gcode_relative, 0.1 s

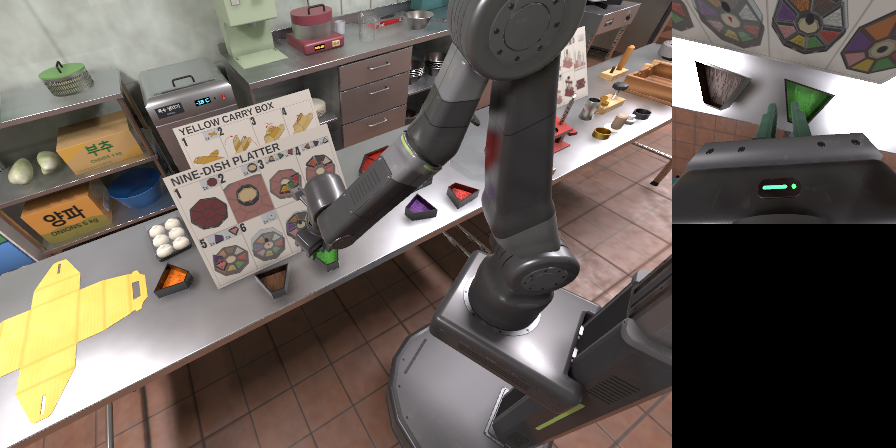R 466 177 74, 29 -3 -96, -9 -100 0, 20. Base. Camera 95 496 670, 47 -51 -72, -78 -63 -7

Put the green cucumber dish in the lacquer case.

G91 G1 X0.1 Y-1.3 Z-1.7
